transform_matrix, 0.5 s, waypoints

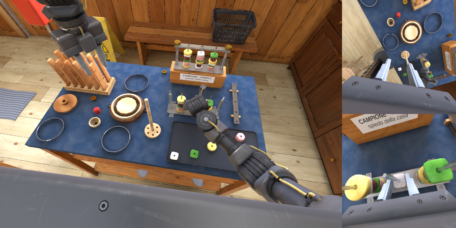R 615 -54 57, 57 -2 -82, -3 -100 0, 33. L 465 280 421, 0 0 -100, 78 -62 0, 44. Base. Head 7 58. Camera 117 8 756, 53 6 -85, 12 -99 0
right matrix: 0.820 -0.034 0.571 0.615 -0.030 -0.999 -0.017 -0.054 0.572 -0.003 -0.821 0.057; gripper: 0.033
left matrix: 0.622 0.783 0.001 0.465 0.783 -0.622 0.000 0.280 0.000 0.000 -1.000 0.421; gripper: 0.044
base: 0.000 0.000 0.000
head: 0.122 1.012

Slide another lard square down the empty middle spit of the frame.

right matrix: 0.825 -0.037 0.564 0.615 -0.032 -0.999 -0.019 -0.054 0.564 -0.003 -0.826 0.021; gripper: 0.028
left matrix: 0.625 0.780 0.001 0.467 0.780 -0.625 0.005 0.281 0.004 -0.002 -1.000 0.420
head: 0.121 1.012
